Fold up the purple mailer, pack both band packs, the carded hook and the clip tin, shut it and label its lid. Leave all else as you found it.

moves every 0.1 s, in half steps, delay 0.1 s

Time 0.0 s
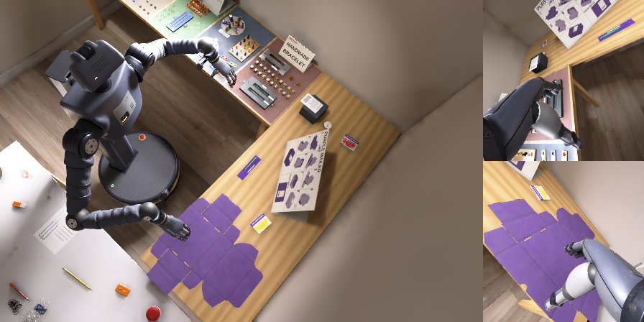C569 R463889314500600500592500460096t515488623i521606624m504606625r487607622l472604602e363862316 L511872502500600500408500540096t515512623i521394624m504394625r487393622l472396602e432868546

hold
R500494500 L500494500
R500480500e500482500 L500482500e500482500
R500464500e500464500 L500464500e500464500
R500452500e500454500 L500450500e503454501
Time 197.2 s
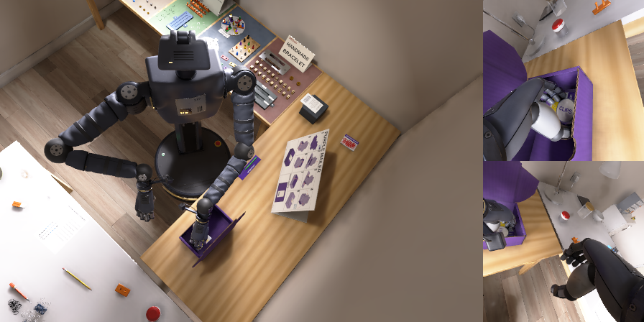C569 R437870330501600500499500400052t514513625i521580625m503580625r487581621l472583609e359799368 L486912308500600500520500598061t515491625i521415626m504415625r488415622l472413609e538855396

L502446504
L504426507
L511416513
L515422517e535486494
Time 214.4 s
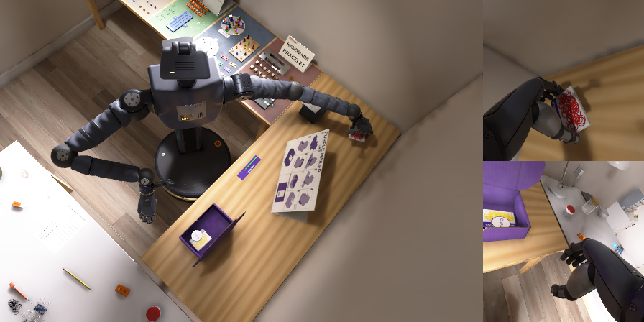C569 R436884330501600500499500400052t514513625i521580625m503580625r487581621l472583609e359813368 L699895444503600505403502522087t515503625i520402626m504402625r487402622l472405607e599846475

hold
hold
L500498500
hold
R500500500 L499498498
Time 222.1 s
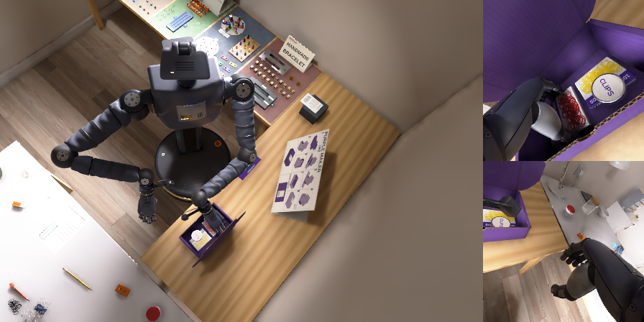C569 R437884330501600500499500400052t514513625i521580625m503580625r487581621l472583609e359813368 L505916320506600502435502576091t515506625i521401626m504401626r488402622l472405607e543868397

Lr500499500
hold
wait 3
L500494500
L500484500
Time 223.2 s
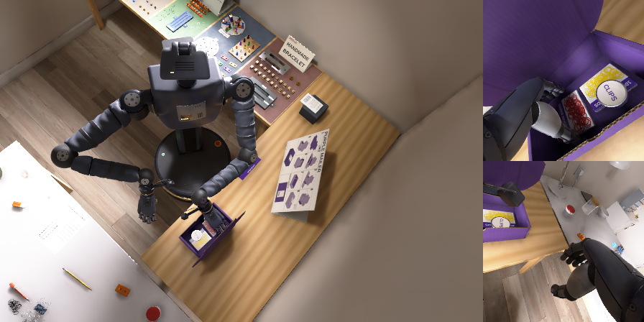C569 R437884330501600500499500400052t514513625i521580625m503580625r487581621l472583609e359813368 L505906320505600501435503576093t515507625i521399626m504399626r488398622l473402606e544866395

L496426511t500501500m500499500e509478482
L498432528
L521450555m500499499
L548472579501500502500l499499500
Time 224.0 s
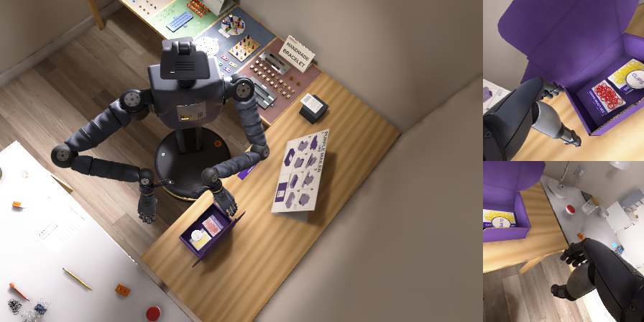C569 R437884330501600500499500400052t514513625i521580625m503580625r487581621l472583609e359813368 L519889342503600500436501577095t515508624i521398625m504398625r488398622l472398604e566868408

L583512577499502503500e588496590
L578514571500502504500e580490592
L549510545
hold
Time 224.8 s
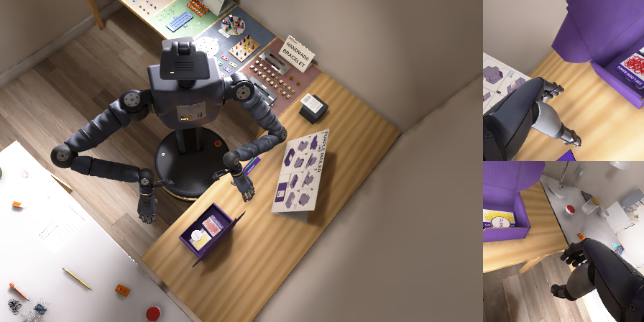C569 R436884330501600500499500400052t514513625i521580625m503580625r487581621l472583609e359813368 L536891358500600500437500577095t515508624i521398625m504398625r488398622l472398604e581867425

R501472502e500472500 L503474501e501472502
R500460500e500460500 L500458500e500458500
R500452500e500456500 L498452501e499454498
R500452500e500454500 L498452501e499456498
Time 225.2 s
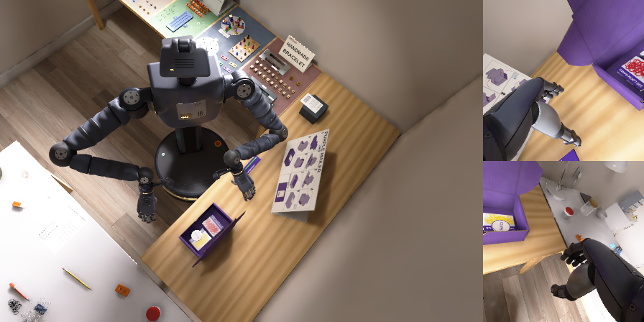C569 R437877330501600500499500400052t514513625i521580625m503580625r487581621l472583609e359805368 L536885358500600500437500577095t515508624i521398625m504398625r488398622l472398604e581859425

R500462500e500458500 L500460500e501458502
R500478500e502472499 L500476500e501472502
L500494500
hold
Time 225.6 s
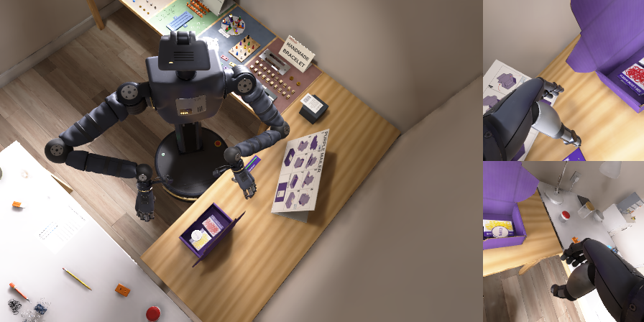C569 R437870330501600500499500400052t514513625i521580625m503580625r487581621l472583609e359799368 L536878359500600500437500577095t515508624i521398625m504398625r488398622l472398604e581853425

hold
hold
hold
B500500498
B500500492
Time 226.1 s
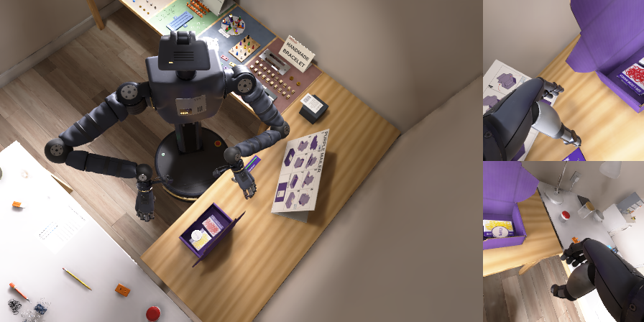C569 R437870330501600500499500400052t514513625i521580625m503580625r487581621l472583609e359799368 L536878359500600500437500577095t515508624i521398625m504398625r488398622l472398604e581853425

B500500483
B500500473
R496500502 B500500464
B500500456
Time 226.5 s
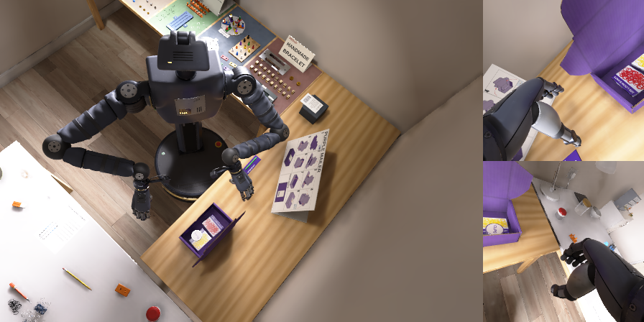C569 R430870332501600500493500400052t514513625i521580625m503580625r487581621l472583609e353799377 L530878355500600500441500581095t515508624i521398625m504398625r488398622l472398604e579853417

L497500499 B500500449
B500500442
B500500436
R498500501 B500500430
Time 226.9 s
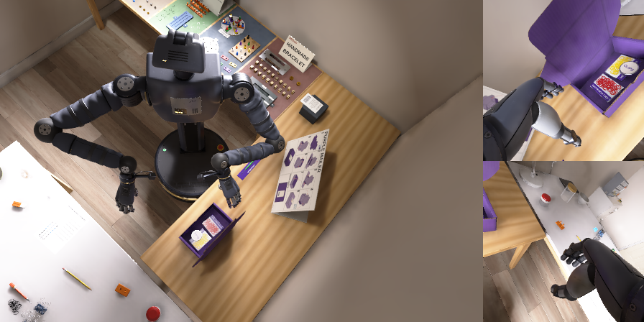C569 R410870340501600500477500403052t514513625i521580625m503580625r487581621l472583609e342799397 L513878346500600500455500589095t515508624i521398625m504398625r488398622l472398604e570853399

B500500426
B500500422
B500500419
B500500417
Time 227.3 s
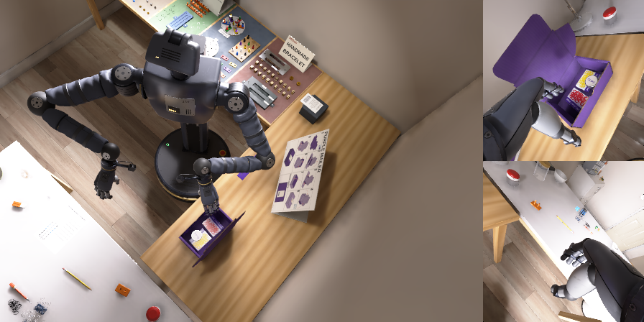C569 R386870357501600500456500410052t514513625i521580625m503580625r487581621l472583609e332799429 L488878340500600500476500597095t515508624i521398625m504398625r488398622l472398604e555853378

B500500417
B500500417
B500500418
B500500421
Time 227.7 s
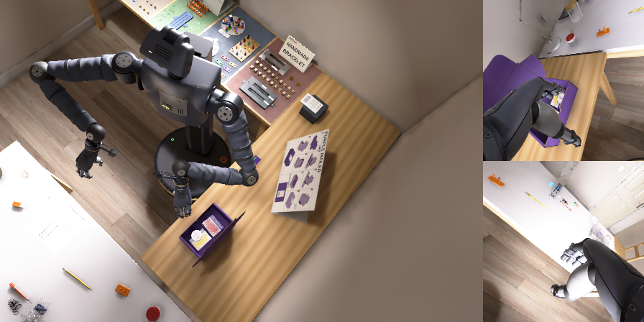C569 R364870380501600500435500424052t514513625i521580625m503580625r487581621l472583609e330799463 L459878339500600500500500600095t515508624i521398625m504398625r488398622l472398604e534853359

B500500424
B500500429
B500500434
B500500440
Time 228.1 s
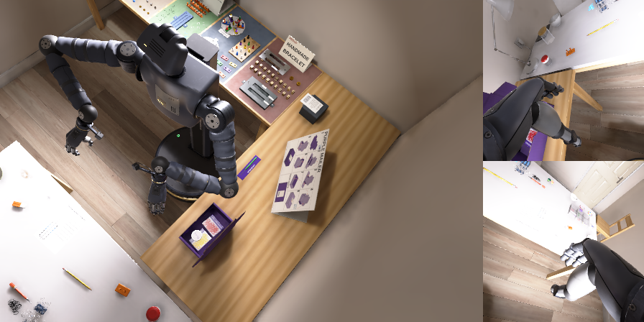C569 R351870406501600500420500440052t514513625i521580625m503580625r487581621l472583609e335799493 L434878344500600500522500597095t515508624i521398625m504398625r488398622l472398604e512853348

B500500446
B500500454
B500500463
B500500471
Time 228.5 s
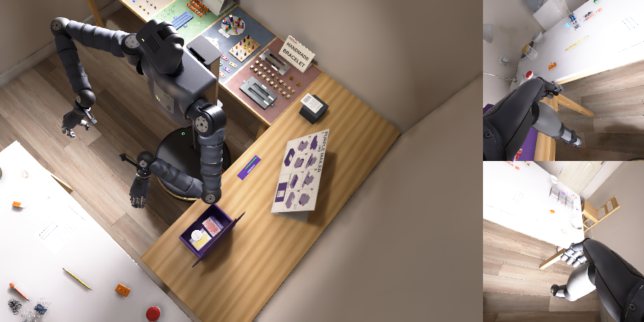C569 R344870424501600499412500453052t514513625i521580625m503580625r487581621l472583609e341799512 L417878351500600500537500593095t515508624i521398625m504398625r488398622l472398604e496853343

R501498497 L502500499 B500500480
B500500489
R501500497 L504500498 B502500496
R501500497 B509500500
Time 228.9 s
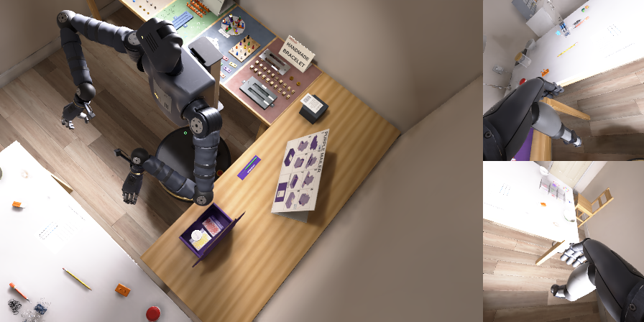C569 R343870431501600499410500457052t514513625i521580625m503580625r487581621l472583609e343799517 L412878354500600500542500591095t515508624i521398625m504398625r488398622l472398604e492853342

B520500501
B531500501
B541500500
B550500500
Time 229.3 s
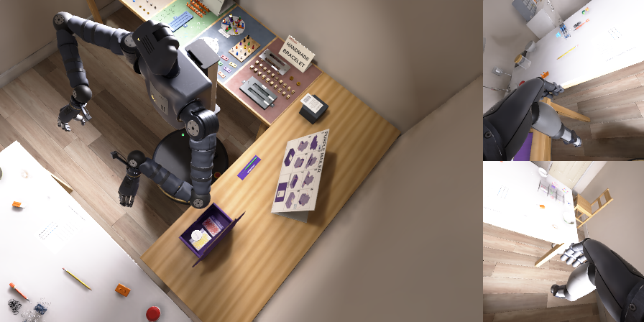C569 R336870424500600499410500457052t514513625i521580625m503580625r487581621l472583609e334799509 L405878348500600500542500591095t515508624i521398625m504398625r488398622l472398604e483853334

B557500500
B562500500
B566500500
B568500500
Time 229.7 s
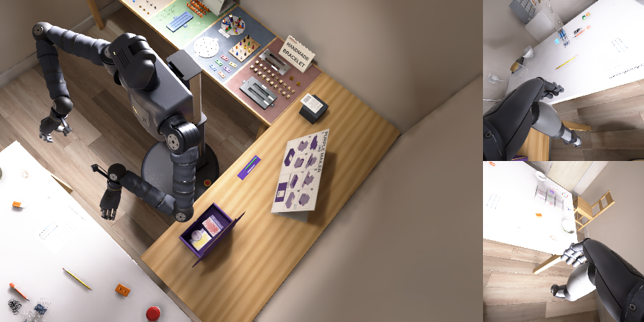C569 R317870408500600499410500457052t514513625i521580625m503580625r487581621l472583609e314799492 L386878332500600500542500591095t515508624i521398625m504398625r488398622l472398604e463853318

B568500500
B566500500
B562500500
B556500500
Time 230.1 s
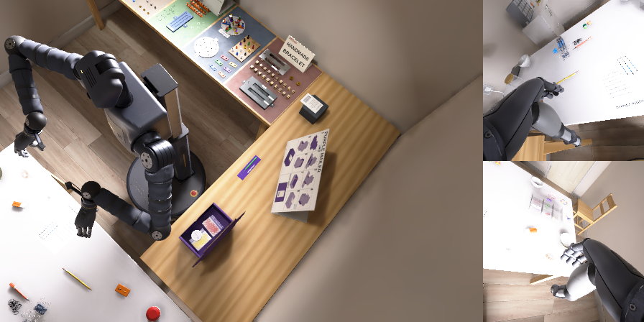C569 R294870389501600500410500457052t514513625i521580625m503580625r487581621l472583609e293799473 L364878313500600500542500591095t515508624i521398625m504398625r488398622l472398604e441853299

B549500500
B540500500
B530500500
B519500500
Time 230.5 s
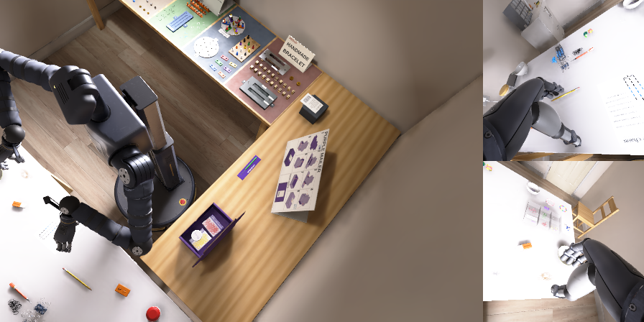C569 R279871376501600500410501457052t514513625i521580625m503580625r487581621l472583609e279799462 L348878300500600500542499591095t515508624i521398625m504398625r488398622l472398604e428853288

B509500500
B502500503
B499500508
B499500515
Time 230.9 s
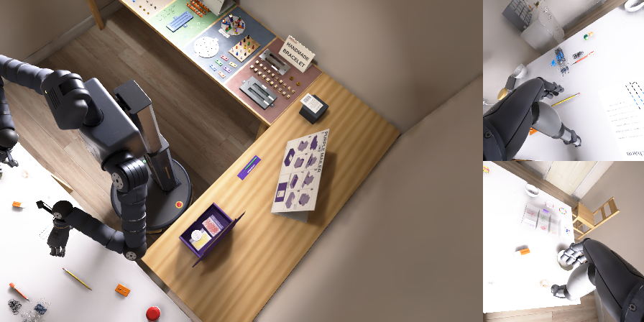C569 R277870374501600500410500457052t514513625i521580625m503580625r487581621l472583609e277799459 L346878297500600500541500591095t515508624i521398625m504398625r488398622l472398604e427853286

L499500498 B500500522
B500500529
R501500497 L501500497 B500500535
B500500540
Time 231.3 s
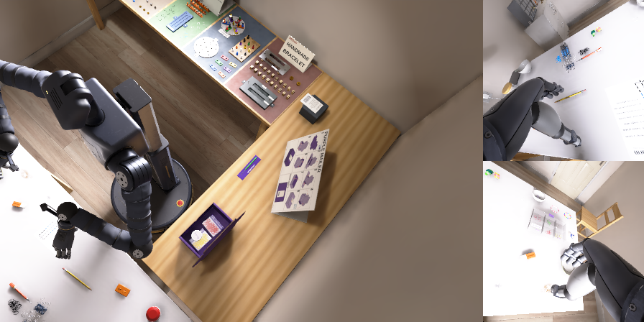C569 R279870365501600500413500451052t514513625i521580625m503580625r487581621l472583609e272799449 L354878294500600500535500594095t515508624i521398625m504398625r488398622l472398604e436853289

B500500546
B500500552
R501500497 B500500557
R501500497 L502500499 B500500561
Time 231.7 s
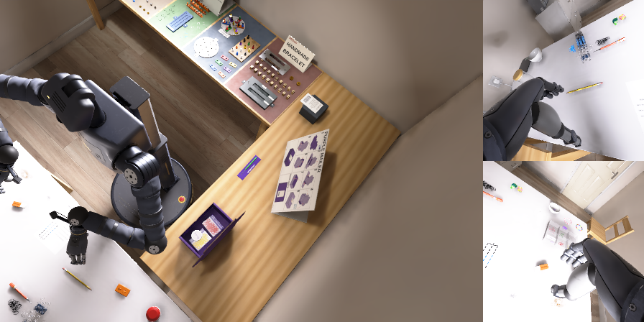C569 R286870348501600500421500439052t514513625i521580625m503580625r487581621l472583609e266799428 L369878288500600500521500598095t515508624i521398625m504398625r488398622l472398604e452853295

B500500566
B500500570
B500500574
B500500577
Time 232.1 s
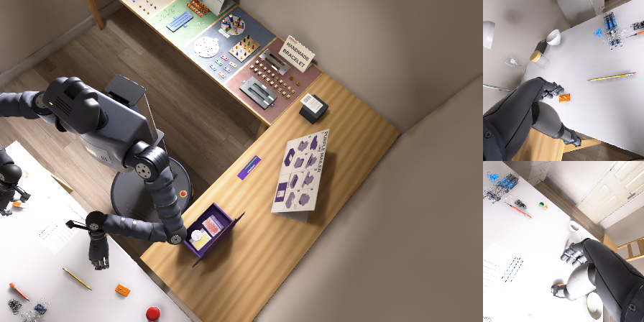C569 R298870325501600500435500424052t514513625i521580625m503580625r487581621l472583609e263799399 L393878283500600500501500600095t515508624i521398625m504398625r488398622l472398604e473853307

B500500580
R502500499 B500500582
L503500501 B500500584
B500500585
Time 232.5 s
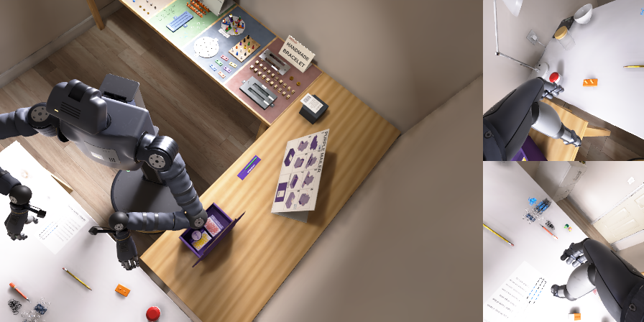C569 R319870301501600500455500411052t514513625i521580625m503580625r487581621l472583609e268800365 L421878283500600500477500597095t515508624i521398625m504398625r488398622l472398604e493853326

B500500586
L500500500 B500500587
B500500587
B500500586
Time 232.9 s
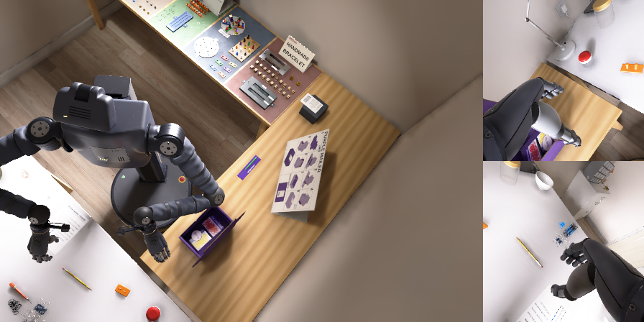C569 R347870283501600500479500402052t514513625i521580625m503580625r487581621l472583609e281800331 L450878291500600500453500588095t515508624i521398625m504398625r488398622l472398604e509853352

B500500584
B500500583
B500500581
B500500578
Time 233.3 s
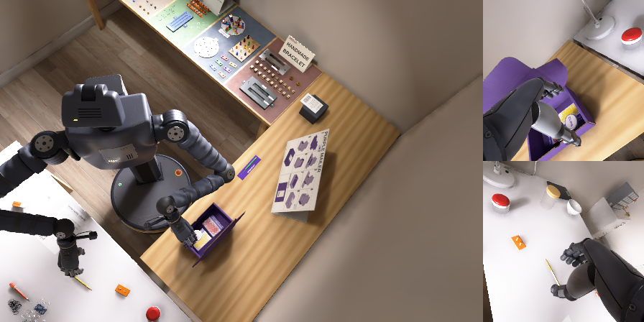C569 R378870272501600500504500400052t514513625i521580625m503580625r487581621l472583609e301800303 L475878306500600500433500574095t515508624i521398625m504398625r488398622l472398604e518853379

B500500574
B500500571
B500500567
B500500563
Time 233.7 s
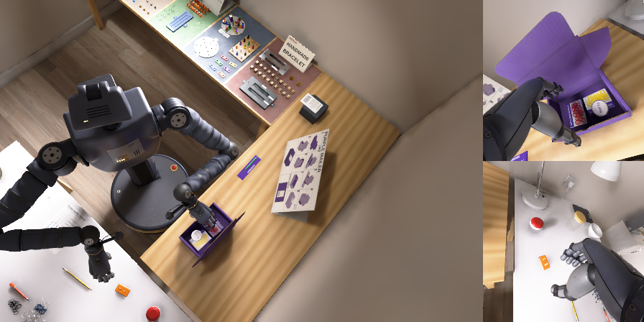C569 R406870270500600500526500403052t514513625i521580625m503580625r487581621l472583609e324800283 L494878324500600500418500558095t515508624i521398625m504398625r488398622l472398604e519853403

B500500558
R497500499 L497500499 B500500553
B500500547
B500500541
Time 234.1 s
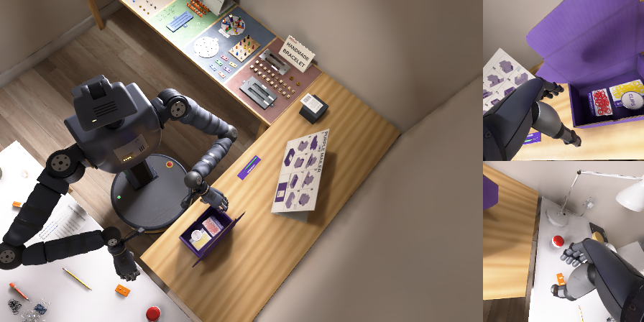C569 R428870272500600501541500409052t514513625i521580625m503580625r487581621l472583609e344800272 L505878340500600500410500543095t515508624i521398625m504398625r488398622l472398604e517853422

B500500535
B500500529
B500500523
R498500501 B500500517
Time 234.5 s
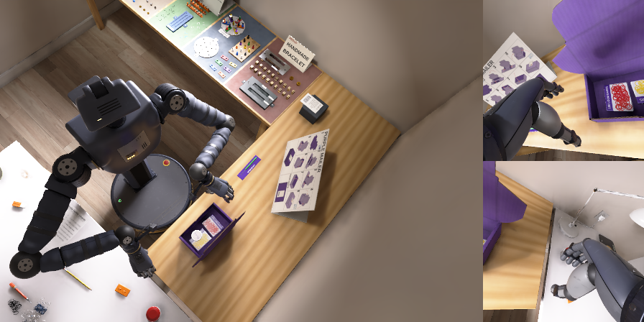C569 R440870275500600501550500414052t514513625i521580625m503580625r487581621l472583609e355800267 L510878350500600500406500534095t515508624i521398625m504398625r488398622l472398604e514853432

R497500499 L499498498 B500500510
hold
L499500498
hold
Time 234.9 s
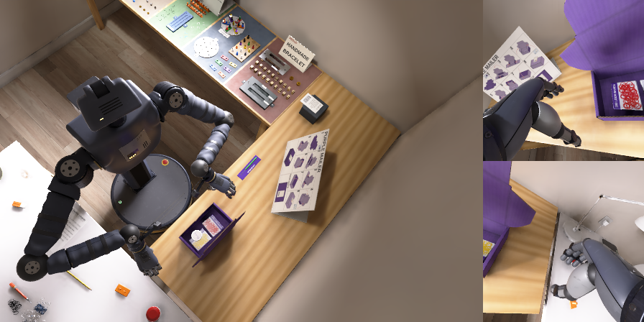C569 R443870276500600501553500415052t514513625i521580625m503580625r487581621l472583609e357800266 L511878353500600500405500531095t515508624i521398625m504398625r488398622l472398604e514853434

hold
hold
hold
Lt500501500i499499500m500508500r500502500
Lt500502499i497498499m500528493r500523499l501510504
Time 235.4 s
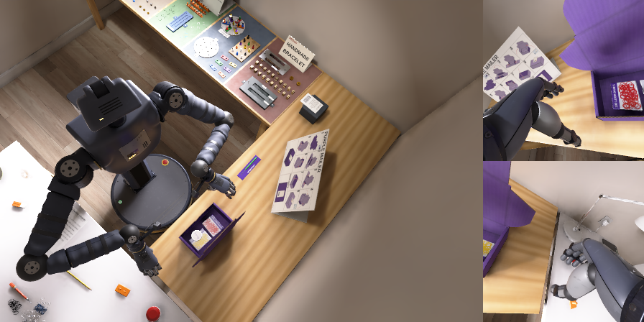C569 R443870276500600501553500415052t514513625i521580625m503580625r487581621l472583609e357800266 L511878353500600500405500531095t515509624i521398625m504399625r488398622l472398604e514853433

Lt500503499i495497498m501550473r501552481l504539503
Lt500503499m502548458r502557456l507560482
Li497496498m502529458r502537450l506550458
Lr501511466l503524457
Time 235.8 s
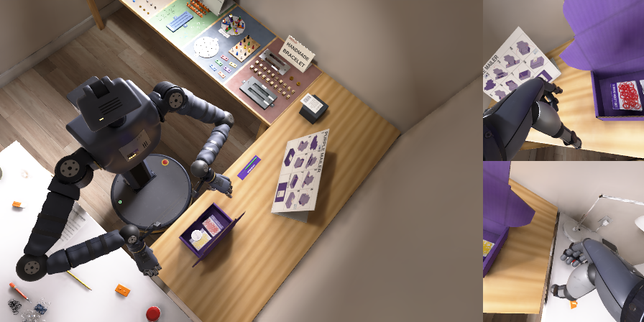C569 R443870276500600501552500415052t514513625i521580625m503580625r487581621l472583609e357800266 L511878353500600500405500531070t515512623i516399625m506455585r489459582l478458588e514853433

Lr501501485l500502474
Lm500500497l501499492
hold
Lr500500498l501500498
Ll500500498
